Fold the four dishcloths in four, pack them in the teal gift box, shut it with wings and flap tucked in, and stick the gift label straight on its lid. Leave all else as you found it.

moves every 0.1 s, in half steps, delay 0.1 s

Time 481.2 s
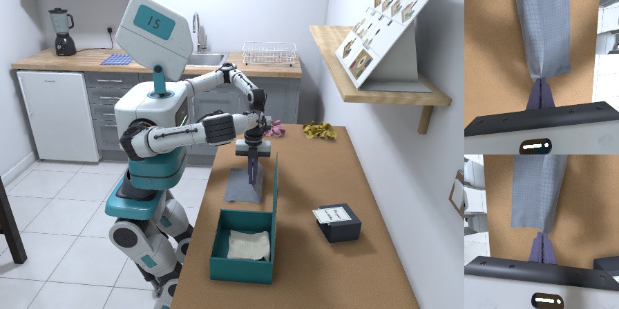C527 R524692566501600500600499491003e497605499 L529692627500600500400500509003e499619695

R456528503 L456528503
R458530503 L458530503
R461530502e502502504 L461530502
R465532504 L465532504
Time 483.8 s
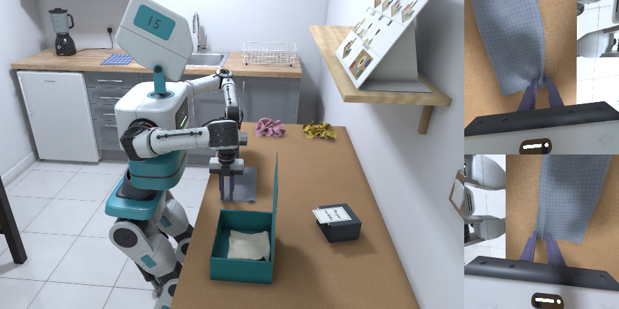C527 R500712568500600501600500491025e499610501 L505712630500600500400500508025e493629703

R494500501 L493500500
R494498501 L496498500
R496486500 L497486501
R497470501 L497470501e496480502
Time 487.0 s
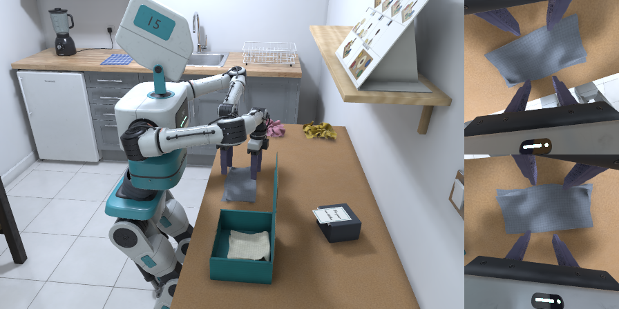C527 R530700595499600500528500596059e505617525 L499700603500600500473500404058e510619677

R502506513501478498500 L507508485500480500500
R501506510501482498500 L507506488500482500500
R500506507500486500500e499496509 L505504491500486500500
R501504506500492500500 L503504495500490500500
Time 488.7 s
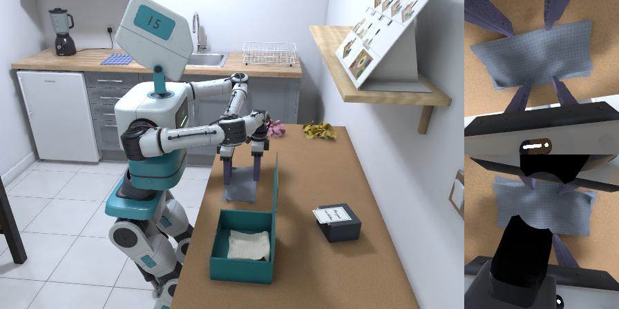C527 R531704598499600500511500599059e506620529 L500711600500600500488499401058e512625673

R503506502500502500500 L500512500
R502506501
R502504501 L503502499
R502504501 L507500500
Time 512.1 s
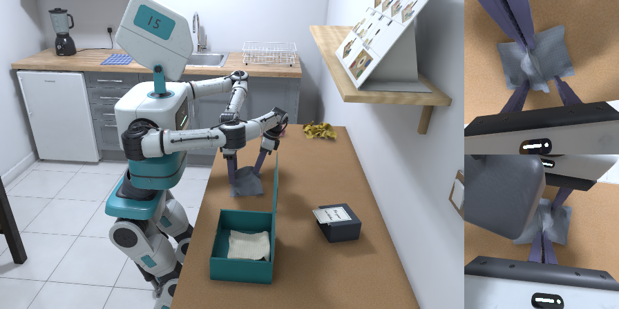C527 R530698599470595504514500599004e506627536 L506707599508600499487500401069e512622672

R500492500 L491498499
R500494500499500502500 L494498499501500503500
R500494500 L496498500
hold
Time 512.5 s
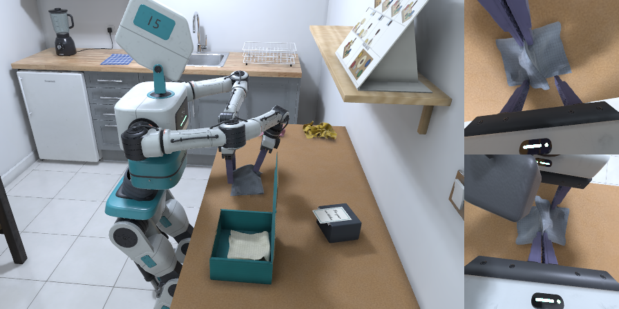C527 R530696599469595504514500599004e506627536 L505707599507600499487500401069e512622672

hold
hold
hold
hold
L504498498500498496500
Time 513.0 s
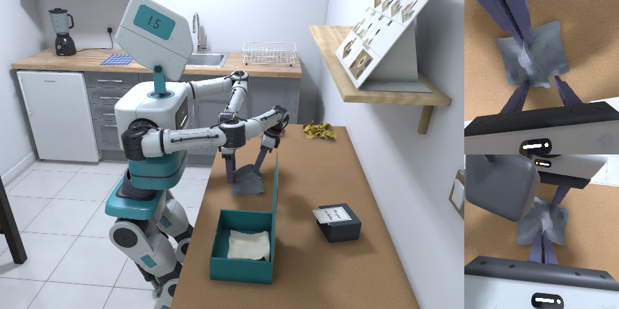C527 R530696599469595504514501599004e506626537 L505707599506600499487500401069e512622672

L508494498498496492497
L511492497497496489500
L512490496497494489500
L509492496499496490500
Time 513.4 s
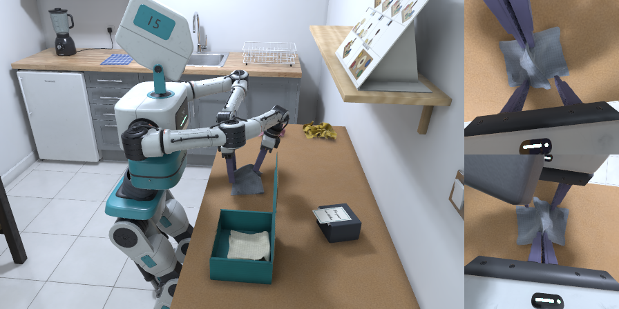C527 R530696599469595504514501599004e506626537 L506705598513599498489499401067e512621672

L508494498500498493500e500486493
L504496500500498496500
hold
hold
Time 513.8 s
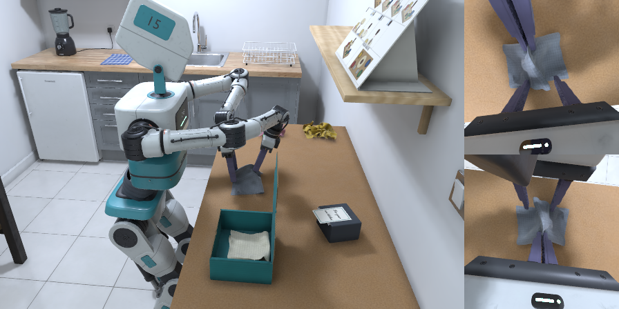C527 R530696599469595504514501599004e506627537 L508704598517598498492500400066e512619670

L500500500500500500491
hold
L500498500
hold
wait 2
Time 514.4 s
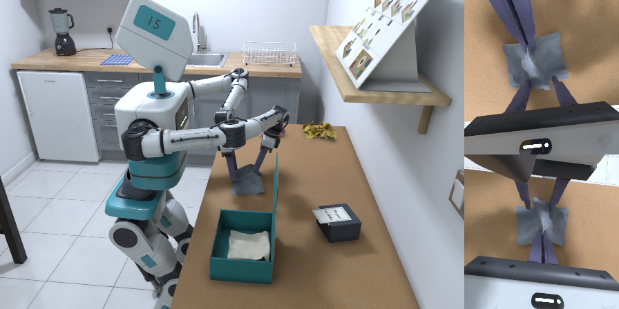C527 R530696599469595504514501599004e506627537 L508704598517598498492500400057e512619670

L502500501500500500492
hold
hold
L500500500500500500492
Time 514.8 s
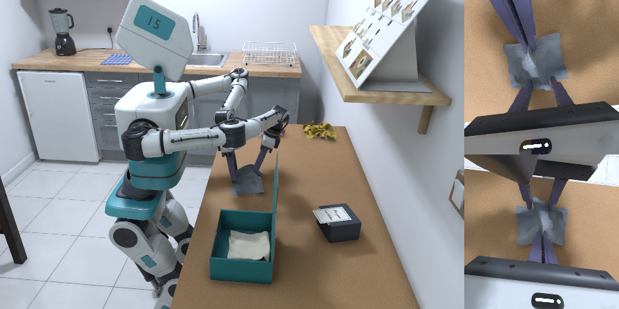C527 R530696599469595504514501599004e506627537 L508704598517598498492500400049e512619670

hold
hold
hold
L500498500500500500492
hold
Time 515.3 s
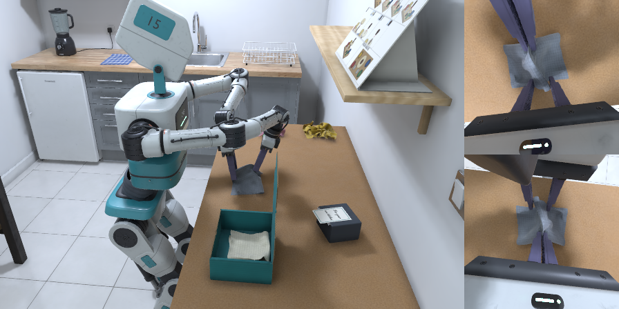C527 R530696599469595504514501599004e506627537 L508704598517598498492500400033e512619670

hold
hold
L499500502500500500493
hold
hold
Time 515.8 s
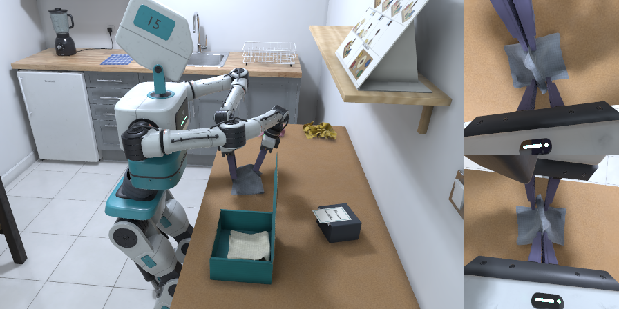C527 R530696599469595504514501599004e506627537 L508704598517598498492500400026e512619671

hold
L500500500500500500492
hold
L502498501
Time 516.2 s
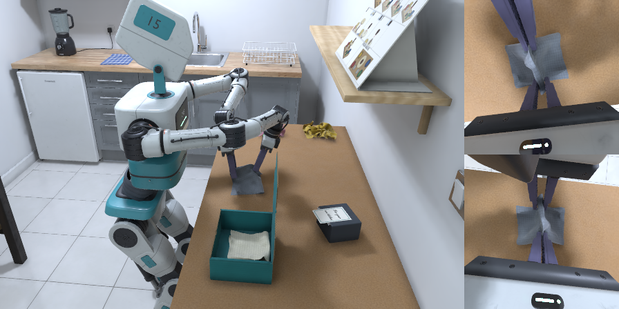C527 R530696599469595504514501599004e506627537 L508704598517598498492500400018e512619671

hold
L500500500500500500494
L500500500
L499498502500500500496
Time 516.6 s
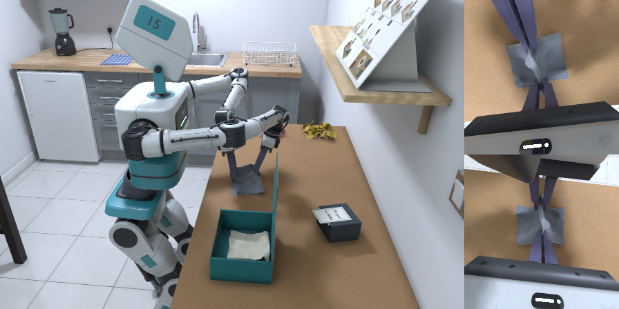C527 R530696599469595504514501599004e506627537 L508703598517598498492500400012e512619671

L501496503
hold
hold
L500500500500500500495
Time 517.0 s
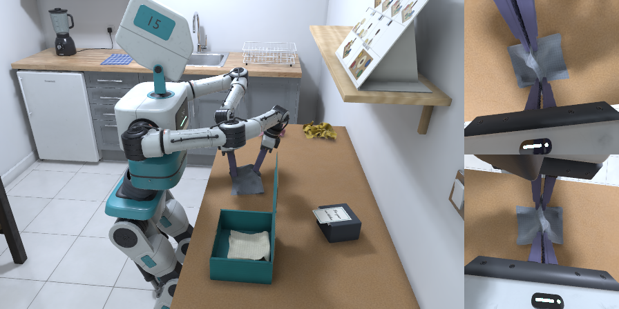C527 R530696599469595504514501599004e506627537 L508703599517598498492500400006e512618671

L499498502
hold
hold
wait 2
R499496497502490497500 L499494502501496503500
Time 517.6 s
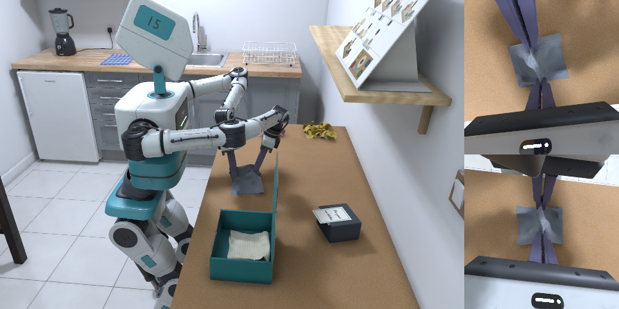C527 R530696599469595504514501599004e506627537 L508703599517598498492500400005e511618672

R501492494500482493500e499484497 L498484503501494503500
R503488495499488490500e498474492 L498476503500496504500
R502484497500498488500e500474484 L498474503501500506500
R505480496498502487500e498476480 L500470500501502506500
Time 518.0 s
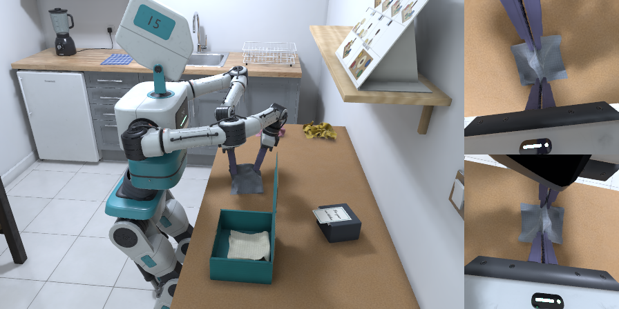C527 R530695599473596501506500600004e506623536 L507700600515599499494500400005e511617673

R505476496498504487500 L498466499500502504500
R502476497500504488500 L498466499500502504500
R502474497500502488500 L498468499501504506500
R503472495499502490500 L499468497501504506500
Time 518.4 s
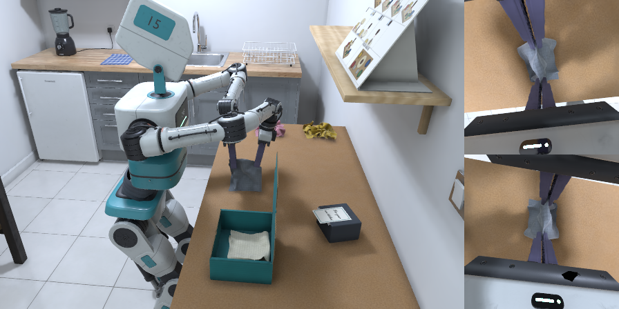C527 R531690598483599501508500600004e505618531 L507692600512599499493500400005e510614674

R503470495500504493500 L501466498500504504500
R504466493500504493500 L501462498500504504500
R502464492500506493500 L499462497502504504500
R504464490499506494500 L500462496502506504500
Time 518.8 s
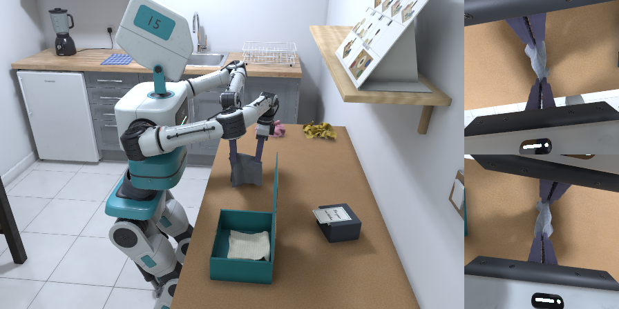C527 R531683597490599502511500599004e505613528 L507685599508600499490499401005e509611675

R505464489499506494500 L501462494501506503500
R503468488498506496500e491474488 L501466494501506503500
R501472487499508497500 L501472494501508503500
R503476483499510497500 L501476494499510502500
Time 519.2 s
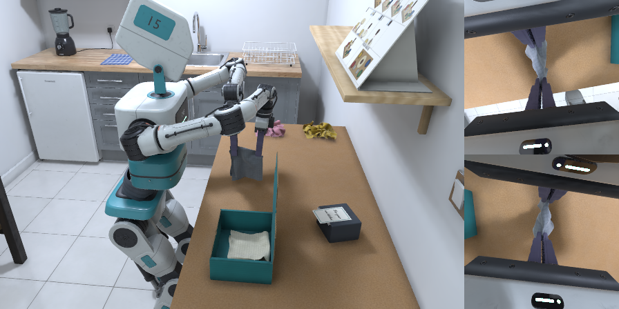C527 R532675594494600501515500599004e503608526 L508677598505600499485500401005e508608673

R503478480500510500500 L504478490500510500500
R502480478500512500500 L503478488500512500500
R502480471500514500500 L502480485500516500500
R501480468500518500500 L504480482500518500500
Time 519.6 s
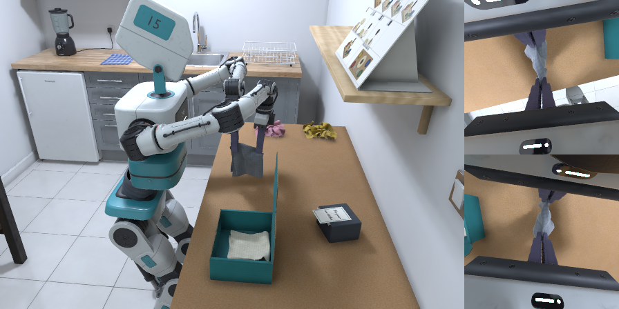C527 R532670590494600502523500597004e502605522 L508672596505600499477500403005e508606672

R501480463500520500500 L505480480500520500500
R501482461498522499500 L506482478500522500500e503488480
R500482458498522499500 L506482475500522500500
R499482455500522500500e487484464 L507482474500524500500
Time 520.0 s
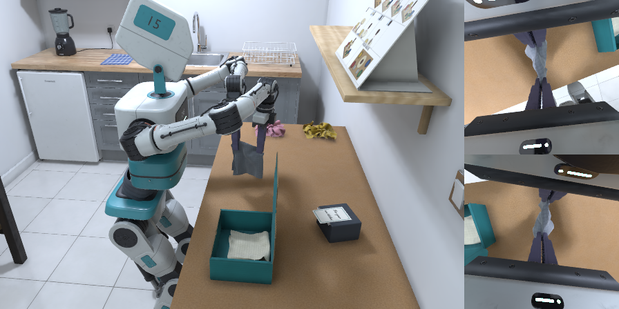C527 R532666582495600503538500593004e501603514 L509667592504600498463500407005e509604668

R498484454499524502500e484484462 L507482474500524500500
R498484454499526502500 L508482472500524500500
R498484454500526500500 L508484472500526500500
R496484453500524500500 L510486473500526500500
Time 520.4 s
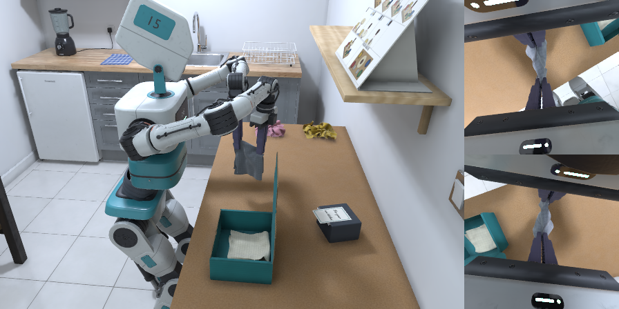C527 R532662573495600503554500584004e497600506 L511663586504600497447500415005e510603662

R496484453500524500500 L511486471500526500500
R497486456498524499500 L509486470500524500500
R497488456497524501500e479488469 L510488473498524499500
R496490457499524502500e478488470 L508490475498522499500
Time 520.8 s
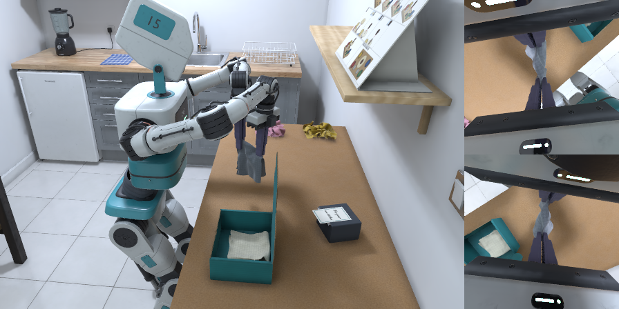C527 R531659563496600504569499573004e493599497 L513660579503600497432500427005e511603656

R495490462500522500500 L508490475500520500500
R496492465500520500500 L508490475501520498500
R497492467500518500500 L509492477500518500500
R496494472497516501500 L507494481500516500500
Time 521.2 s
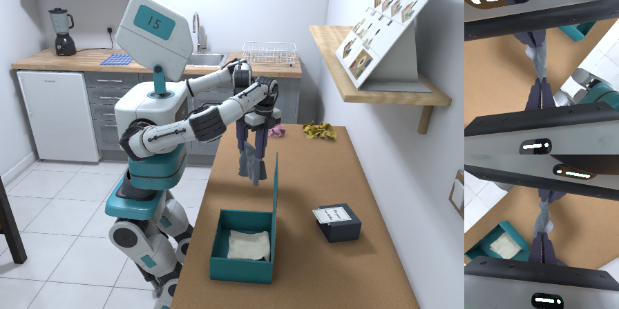C527 R530657554497600505580499560004e489597490 L515658573503600496421500439005e512603650

R497496475497514501500 L507496485500514500500
R498496480500510500500 L506496487500512500500
R499498486500508500500 L504498490500508500500
R500500493 L501498494
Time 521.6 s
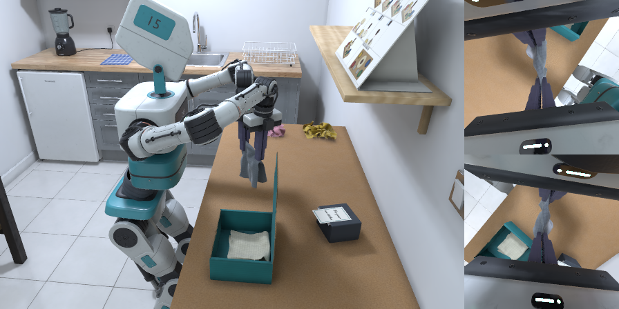C527 R529655549497600505586500552004e486597486 L517657570502600496415499448005e512604646

hold
hold
hold
hold
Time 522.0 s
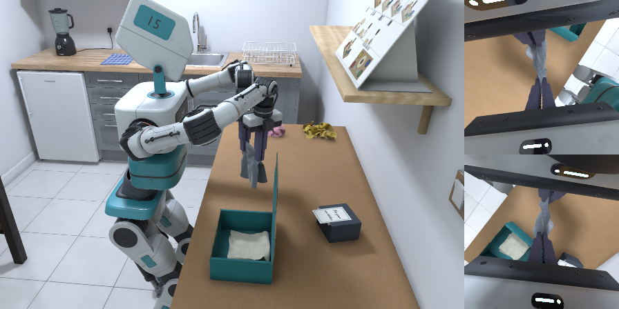C527 R529655548497600505587500550004e486597485 L517657569502600496414500449005e512604645

hold
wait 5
B499500494
B498500483
B496500469
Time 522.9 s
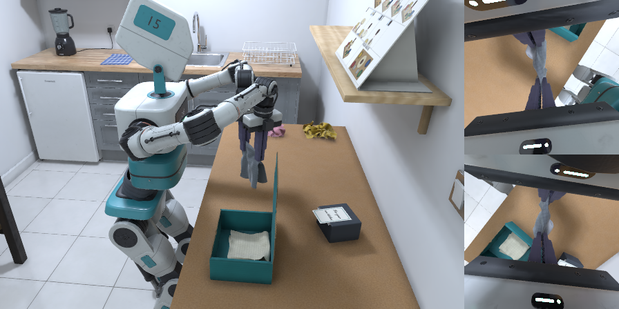C527 R529655547497600505587500550004e485597485 L517657569502600496414500450005e512604645

R499500497 L499500497500502500500 B494500457
R498500496 B493500446
B492501437
B491501431
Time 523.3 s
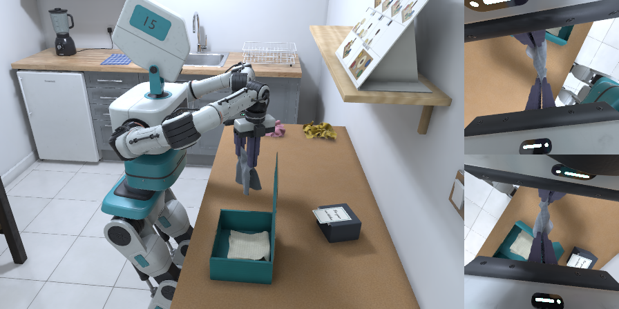C527 R521655534498600505592500539004e470597478 L511657557501600496408499461005e516604633

B491501428
B491500426
B491500427
B491501431
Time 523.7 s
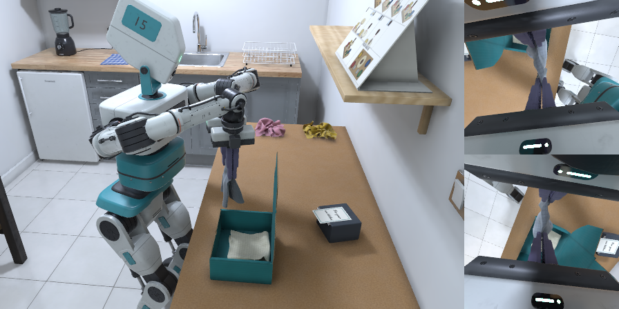C527 R503655515499600506598500518004e440597471 L499657539500600495402500482005e520604612

B492501437
B493500445
B494500455
B496500467
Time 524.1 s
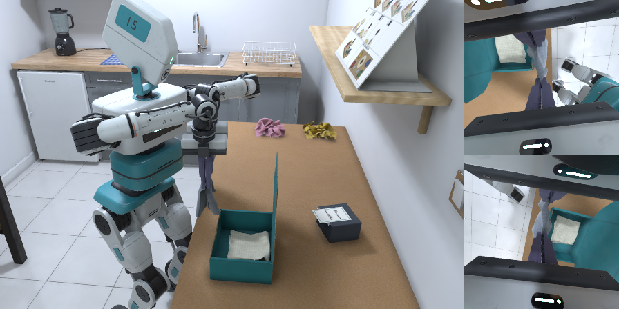C527 R484655501500600506600500498004e414597470 L484657526500600495400500502005e520604593

R502498501 B498500480
B499500492
R503500499 L503500502
R502500501
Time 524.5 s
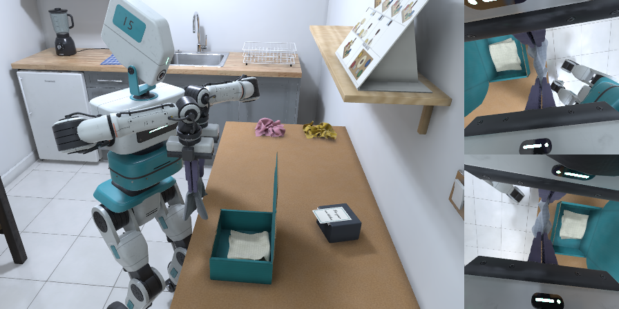C527 R476655497501600506600500491004e405597471 L478657521499600496400500509005e519604587

hold
hold
R500500500
hold
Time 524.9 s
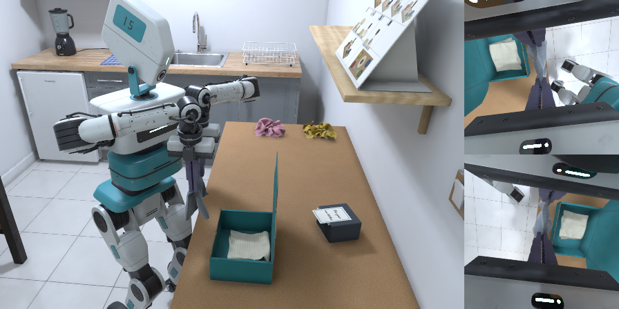C527 R477655497500600506600500491004e405597471 L479657522499600495400499509005e519604587

hold
hold
hold
hold
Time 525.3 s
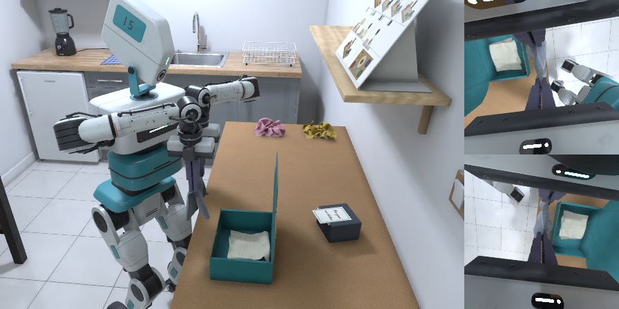C527 R477655497500600506600500491004e405597471 L479657522499600495400499509005e519604587

hold
hold
hold
hold
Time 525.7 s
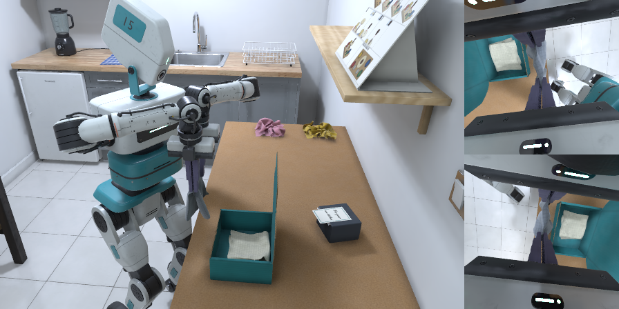C527 R477655497500600506600500491004e405597471 L479657522499600495400500509005e519604587

hold
R498510492 L500508493
R499518483497500501500 L499518483498500499500
R500526474 L500528477
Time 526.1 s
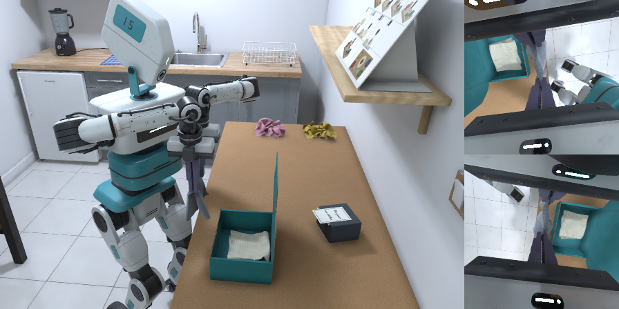C527 R476656497500600506600500491004e405598471 L479657521499600495400500509005e519604587

R501532472 L502532473
R502534471501500498500 L502534471
R503536469499500497500 L502534471
R502534471 L503534472499500497500
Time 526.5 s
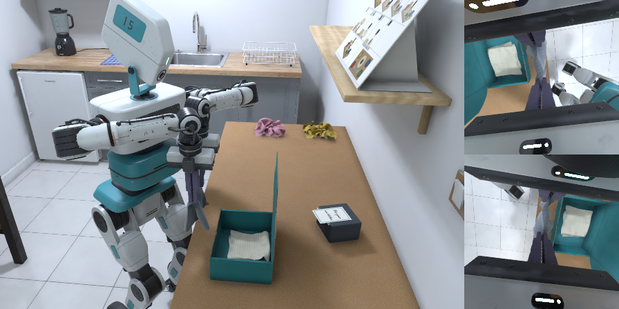C527 R477662491500600505600500492004e404601469 L479664515499600495400500508005e517608583

R503532476 L504532474
R505528480 L505528480
R507524485499502497500e498508496 L506524487499502497500
R511518490e500502500 L512518491
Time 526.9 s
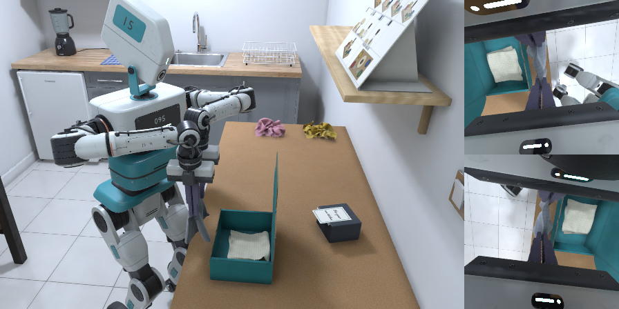C527 R477669485501600505600499491004e403606467 L479671510500600495400501508005e515611579

R516512493499500497500 L516512493499500497500
R525510494499500494500 L524510496499500497500
R529508494499500494500 L531510495499500494500
R535508496499500494500 L535508496500500493500
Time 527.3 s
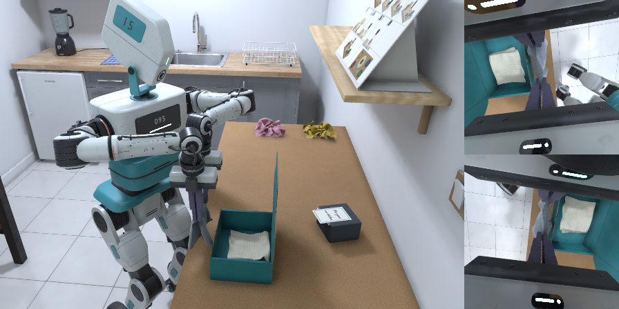C527 R481673483504600505600496491004e404607467 L483674508503600495400503509005e515613579

R541508495500500493500 L540506496500500493500e505494508
R542508493498500492500 L544508494500500493500
R544510494498500492500 L544508494498500492500
R543512496499500490500 L543510496499500490500
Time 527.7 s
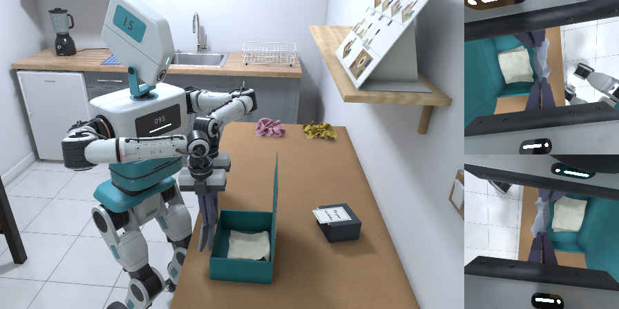C527 R489674482509600504599492491004e409608468 L492676507508600494401508509005e516613580

R543512496499500490500 L542512497499500490500
R541516495499500490500 L542518497499500490500
R540522496499500490500e516508505 L542522497499500490500
R540528496497502489500 L540526496499500490500
